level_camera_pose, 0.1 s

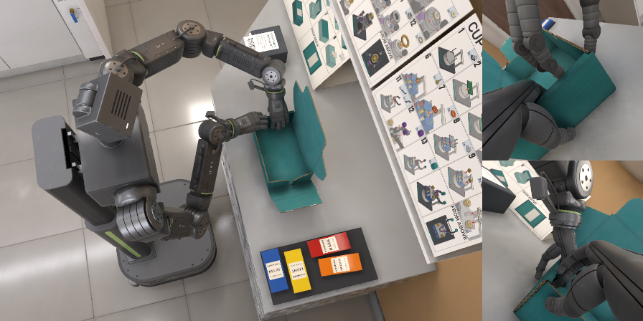R 35 1460 677, 36 91 19, 82 -41 40, 33, tips 13 17 104, 18 63 105, 4 61 105, -11 62 102, -23 63 91. L 98 1518 708, 0 100 0, -18 0 98, 11, tips 13 -29 104, 17 -52 106, 3 -52 105, -10 -52 102, -23 -51 92. Base. Camera 1534, -1 94 35, 100 1 0
R509865419536591519582459540033t500500500i500500500m500500500r500500500l500500500 L524879427500600500482500598011t500500500i500500500m500500500r500500500l500500500 B500500500

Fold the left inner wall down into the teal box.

R509867419534593517583463541018t500501500i499483497 L525880428500600500485500599008t500501500i500505500m500505500r500505500l500506500
